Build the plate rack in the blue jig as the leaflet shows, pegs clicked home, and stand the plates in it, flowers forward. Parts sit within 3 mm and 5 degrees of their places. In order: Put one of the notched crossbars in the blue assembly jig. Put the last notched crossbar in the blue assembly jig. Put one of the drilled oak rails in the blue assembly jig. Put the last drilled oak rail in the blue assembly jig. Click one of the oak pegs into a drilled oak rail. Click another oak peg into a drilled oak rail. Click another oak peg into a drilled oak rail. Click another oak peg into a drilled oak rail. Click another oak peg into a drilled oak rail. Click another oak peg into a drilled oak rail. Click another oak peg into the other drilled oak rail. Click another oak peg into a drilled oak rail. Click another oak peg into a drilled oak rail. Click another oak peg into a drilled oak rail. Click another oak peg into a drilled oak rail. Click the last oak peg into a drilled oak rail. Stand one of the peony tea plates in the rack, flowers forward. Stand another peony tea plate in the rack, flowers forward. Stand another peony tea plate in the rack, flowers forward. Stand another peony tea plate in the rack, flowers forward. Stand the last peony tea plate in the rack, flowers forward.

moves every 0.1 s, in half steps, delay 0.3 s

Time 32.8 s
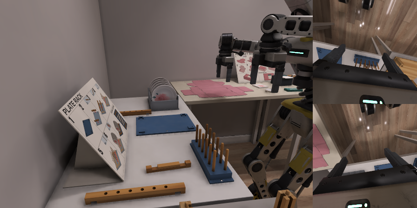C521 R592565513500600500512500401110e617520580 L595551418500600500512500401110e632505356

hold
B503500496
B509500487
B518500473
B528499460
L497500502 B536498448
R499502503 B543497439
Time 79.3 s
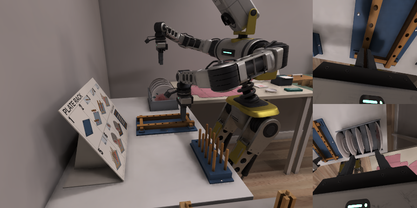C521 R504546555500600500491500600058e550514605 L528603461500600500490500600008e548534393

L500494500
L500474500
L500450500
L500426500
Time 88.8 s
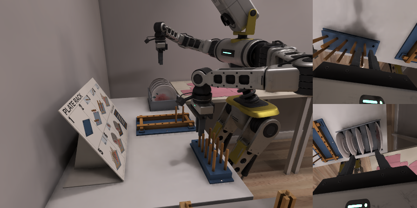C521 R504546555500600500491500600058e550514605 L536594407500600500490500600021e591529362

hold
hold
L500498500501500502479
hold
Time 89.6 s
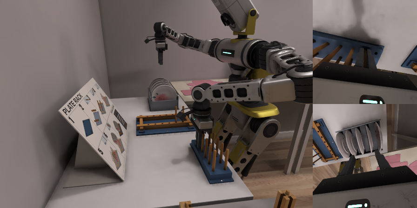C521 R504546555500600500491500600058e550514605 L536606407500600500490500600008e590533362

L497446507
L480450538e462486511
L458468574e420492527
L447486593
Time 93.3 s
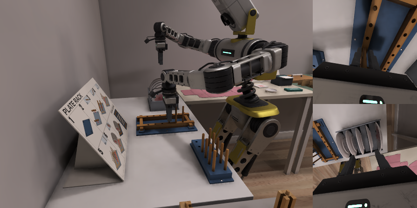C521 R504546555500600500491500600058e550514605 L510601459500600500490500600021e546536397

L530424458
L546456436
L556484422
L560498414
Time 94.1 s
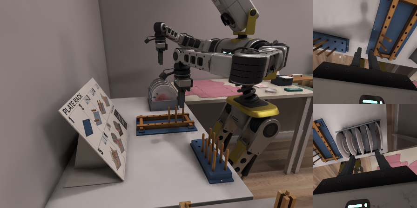C521 R504546555500600500491500600058e550514605 L524577439499600500490500600021e559525379

L561502416
L556512419
L550524428
L532532454
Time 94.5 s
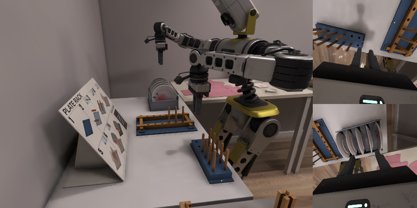C521 R504546555500600500491500600058e550514605 L537577421499600500490500600021e579525365

L514534481
L502524496
hold
hold
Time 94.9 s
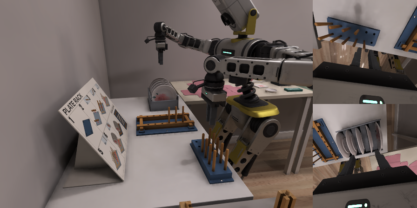C521 R504546555500600500491500600058e550514605 L546582408500600500490500600021e599526360

hold
L500526500
L500554500
L500576500
L498584501e488518503
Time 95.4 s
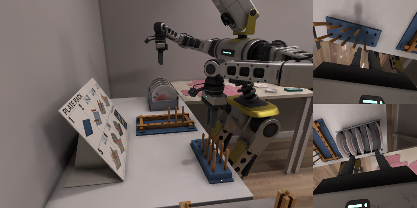C521 R504546555500600500491500600058e550514605 L546584408500600500490500600021e600527360

L500572500e488514503
L500550500e493506500
L499524498e497508502
L500506500e500502500
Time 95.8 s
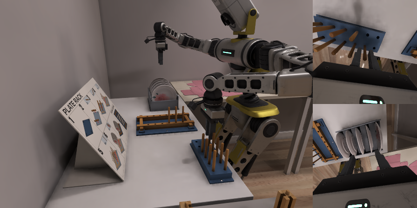C521 R504546555500600500491500600058e550514605 L546599408500600500490500600021e598530360

hold
L500500500500500500479
L500500500
hold
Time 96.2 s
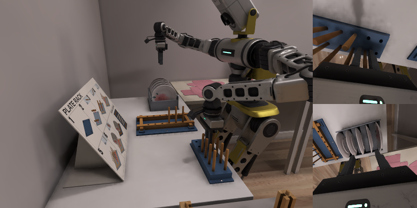C521 R504546555500600500491500600058e550514605 L546606408500600500490500600021e597532361

hold
L500496500
L500472500
L494452506
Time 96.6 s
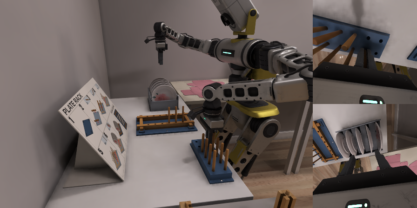C521 R504546555500600500491500600058e550514605 L546606408500600500490500600008e597532361

L471458532
L439478560
L423490576
L421494580
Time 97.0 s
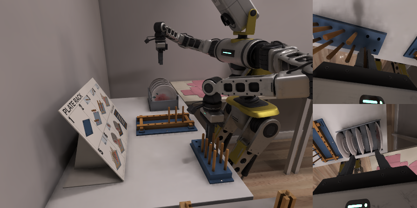C521 R504546555500600500491500600058e550514605 L546600408500600500490500599008e597530360

L423494578e395508556
L424496577e406500558
L424496577
L423496578
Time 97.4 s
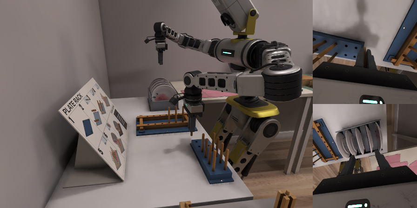C521 R504546555500600500491500600058e550514605 L529597425500600500490500600008e576533368

L424494577
L428496572
L444496557
L462498537
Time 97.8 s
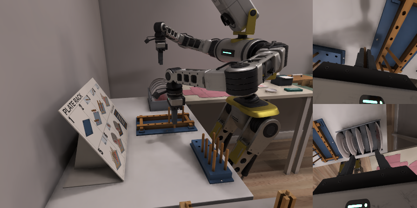C521 R504546555500600500491500600058e550514605 L513596442501600500490500599008e557534382

L481498518
hold
hold
hold
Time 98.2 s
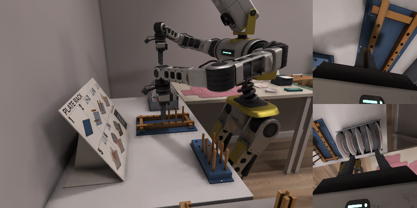C521 R504546555500600500491500600058e550514605 L502595453500600500490500600008e546534395

L497502517
L493506533
L496516529
L497524514
L499530503
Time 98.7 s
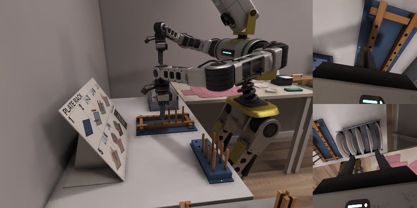C521 R504546555500600500491500600058e550514605 L502595454500600500490500600008e545534397

L500532500
L500536500
L502544499
L502546499
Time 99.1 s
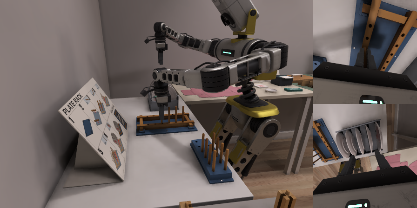C521 R504546555500600500491500600058e550514605 L501599458500600500490500599008e544537401

hold
L502528499
hold
L502530499
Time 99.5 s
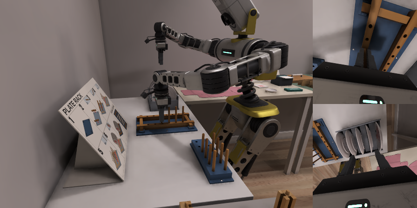C521 R504546555500600500491500600058e550514605 L501602458499600500490500600008e544538401

L502536499
L502544499
L502546499
hold
hold
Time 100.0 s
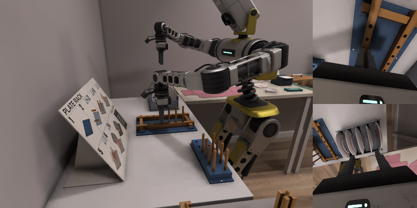C521 R504546555500600500491500600058e550514605 L501602458499600500490500600008e544538401

L502528499
L502510499
L502492496
L503478491
L503474479
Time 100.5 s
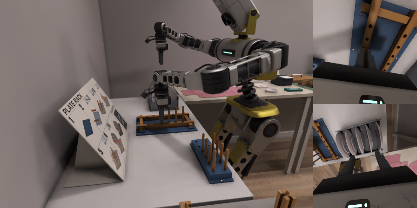C521 R504546555500600500491500600058e550514605 L501602458499600500490500600008e544538401

L502486467
L500496476
L502500492
hold
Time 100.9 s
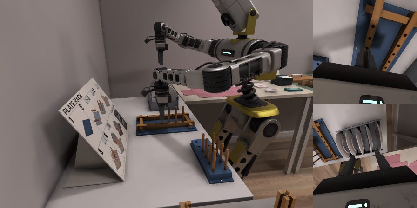C521 R504546555500600500491500600058e550514605 L501598456500600500490500600008e545536399

hold
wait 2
L498502516
L498504530
L499510527
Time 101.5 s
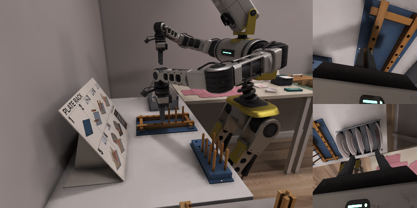C521 R504546555500600500491500600058e550514605 L502598453500600500490500600008e546536397

L500514514
L501516504
L501518502
L500524500
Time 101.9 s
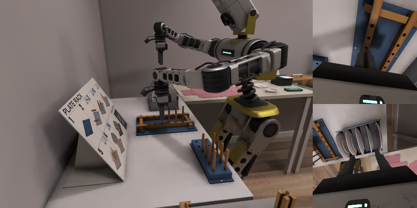C521 R504546555500600500491500600058e550514605 L501599457500600500490500600008e544537400

L500526500
L500526500
L500528500
L500526500
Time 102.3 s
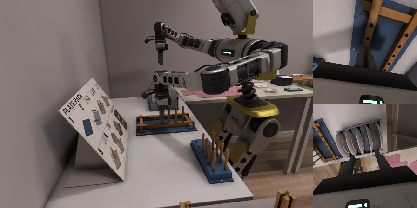C521 R504546555500600500491500600058e550514605 L501603458500600500490500600008e544538401

hold
hold
L500510500
L500504500500500500513
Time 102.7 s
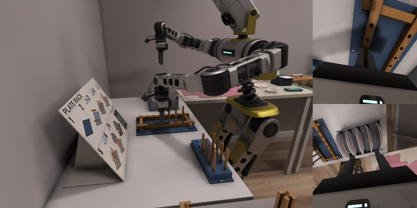C521 R504546555500600500491500600058e550514605 L501605458500600500490500600008e544540401

L500502500
hold
hold
L500498500
L500474500
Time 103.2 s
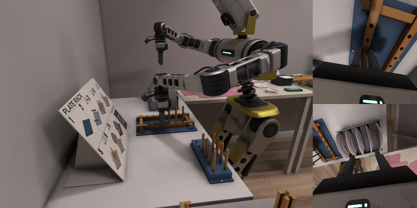C521 R504546555500600500491500600058e550514605 L501605458500600500490500600021e544540401

L500442500
L500410500
L502398496
L515410476
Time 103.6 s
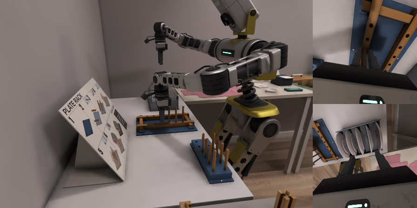C521 R504546555500600500491500600058e550514605 L501601458500600500490500600021e544539401

L529434449
L544466425e546478428
L554490411e561488418
L558500403
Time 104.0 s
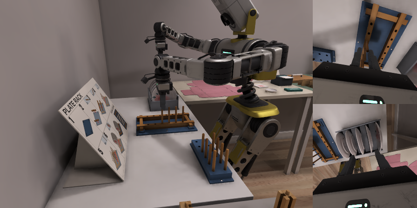C521 R504546555500600500491500600058e550514605 L503584456500600500490500600021e545530397

L559500401
L559500401
L560502402
L560502402
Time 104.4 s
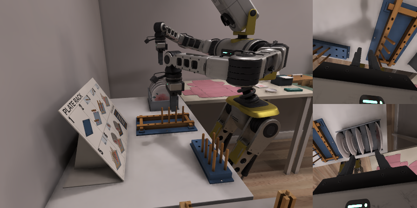C521 R504546555500600500491500600058e550515605 L515579435499600500490500600021e557527381

L558502403
L556502404
L554504411
L536520439
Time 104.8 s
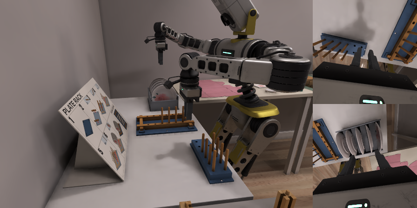C521 R504546555500600500491500600058e550515605 L527579414499600500490500600021e578527366

L515534473
L503526493
L499508498500500500500
L500500500
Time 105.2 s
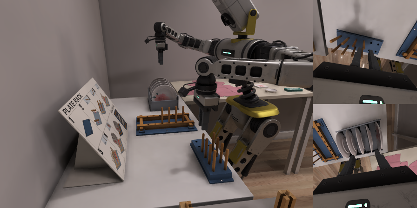C521 R504546555500600500491500600058e550514605 L537582399500600500490500600021e597527360

hold
L500504500
L500526500
L503550501
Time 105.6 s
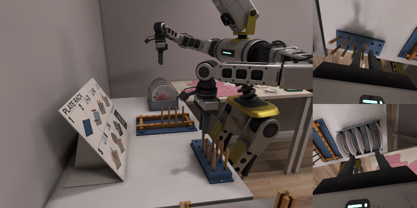C521 R504546555500600500491500600058e550514605 L537584398500600500490500600021e598527360

L501574502
L500584500e489512502
L500572500e488510503
L500548500e492512503
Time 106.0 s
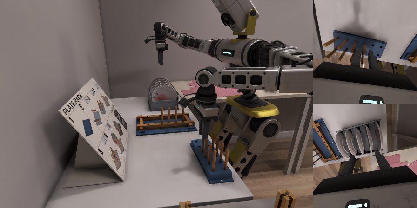C521 R504546555500600500491500600058e550514605 L537592398500600500490500600021e598529360

L500524500
hold
L500500500
L500500500500500500479
